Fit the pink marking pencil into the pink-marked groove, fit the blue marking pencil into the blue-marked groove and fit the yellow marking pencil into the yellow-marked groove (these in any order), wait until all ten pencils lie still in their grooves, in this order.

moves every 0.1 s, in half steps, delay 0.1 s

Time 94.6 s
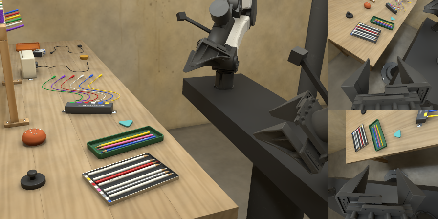C523 R520579525457573447484551584075 L549578417446561558554473579075

hold
R497500496497504496500
R492500489495510493500
R487500482491518488500
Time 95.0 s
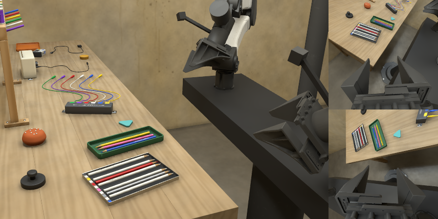C523 R520580525457573447484552584075 L549578417446561558555473579075

R481498476484526482500
R473496470481536476500
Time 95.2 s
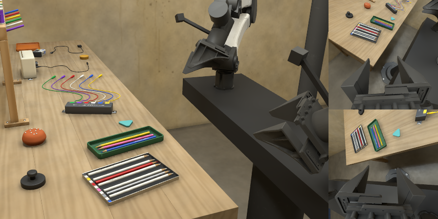C523 R519580524457574448488552584075 L549578417446561558555473579075

R466496461477546472500
R464502458474554468500
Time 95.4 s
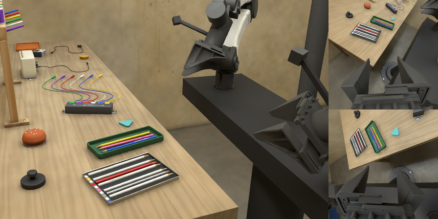C523 R516581522457575449503557582075 L549578417446561558554473579075

R462506457472558467500
R459508458471558469500
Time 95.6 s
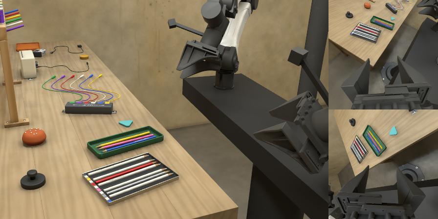C523 R513582518457576451523561576075 L549578417446561558555473579075

R458512457473558470500
R459516455472558467500
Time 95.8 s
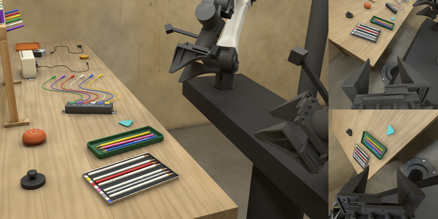C523 R510584514456577453543564564075 L549578417446561558554473579075

R459516455471558469490
R459516455471560469500
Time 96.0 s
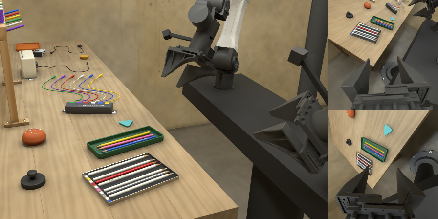C523 R506586510456578456561563549075 L549578417446561558554473579075

R460520456473560470481
R459522455472558471500
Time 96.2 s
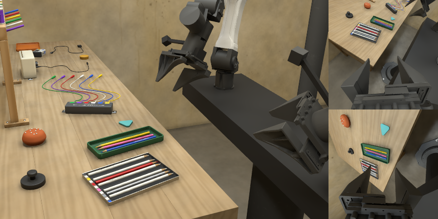C523 R502588507455579457575559530065 L549578417446561558554473579075

R459524455472558471490
R459526455472558471500
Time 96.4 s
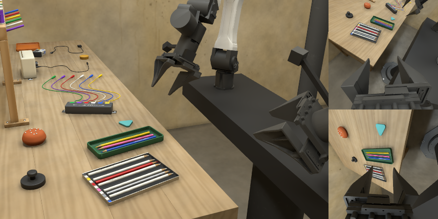C523 R498591503455580460584553510054 L549578417446561558555473579075

R458526452472560471490
R457530454472560471500
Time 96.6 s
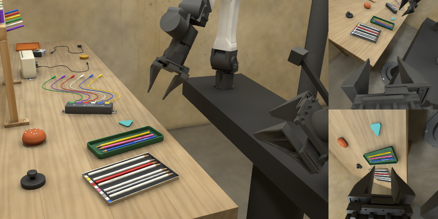C523 R495594499455581462589544489044 L549578417446561558554473579075

R455530453471560473490
R458532457473558474500
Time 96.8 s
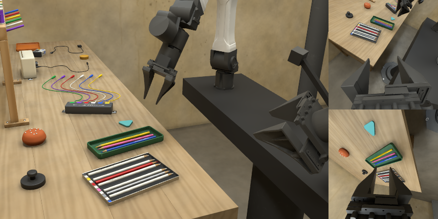C523 R491597495455582464588534467034 L549578417446561558555473579075

R460530456474556477490
R461530458476554478500
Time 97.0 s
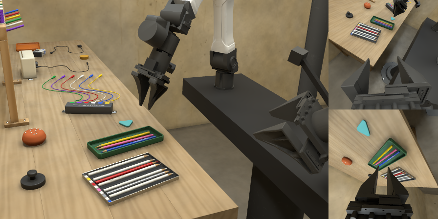C523 R487600491456583465583523448024 L549578417446561558554473579075

R465528463479548480500
R475532466484538484500
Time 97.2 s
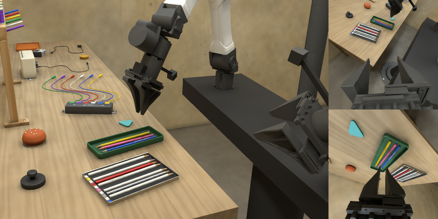C523 R484603488456583467573512433014 L549578417446561558555473579075

R490538467488528489500
R502544476494520494500
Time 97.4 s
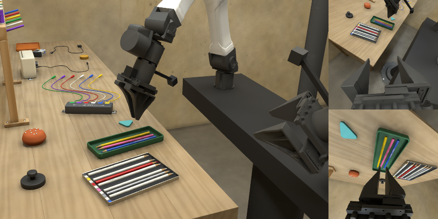C523 R482606485456584468564504423014 L549578417446561558554473579075

R507542488499512497500
R511532492501504498500
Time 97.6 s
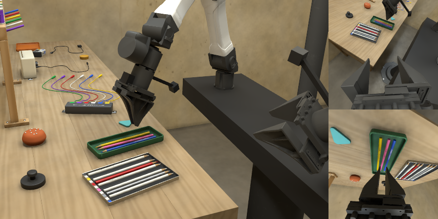C523 R482609483456584469559501419014 L549578417446561558555473579075

hold
hold
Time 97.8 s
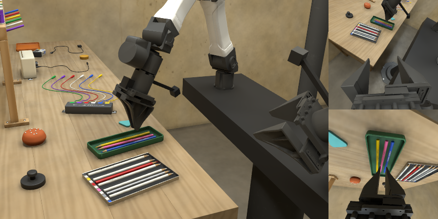C523 R482611482455584470557501418014 L549578417446561558554473579075

hold
R506524497499502502500
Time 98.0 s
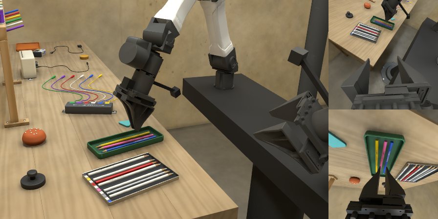C523 R483612482456584470557501418014 L549578417446561558554473579075

R507534492498504504500
R506540489497504505500
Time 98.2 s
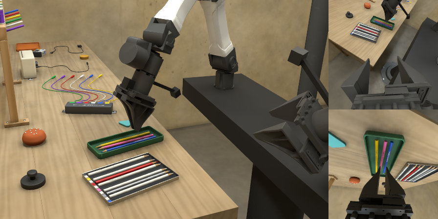C523 R483612481455584469557500418014 L549578417446561558555473579075

R504538488494504506500
R505536491
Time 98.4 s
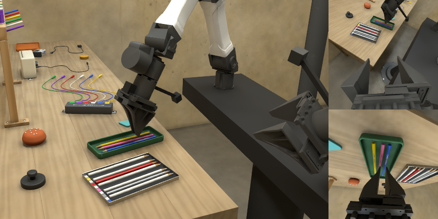C523 R483615480453583469556500417014 L549578417446561558555473579075

R505532496
R503528499
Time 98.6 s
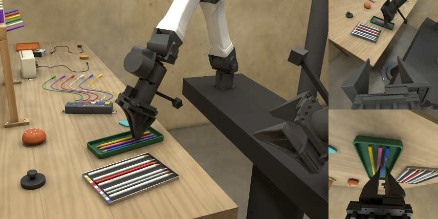C523 R483618479452581467555499417014 L549578417446561558554473579075

R504524502
R504520502
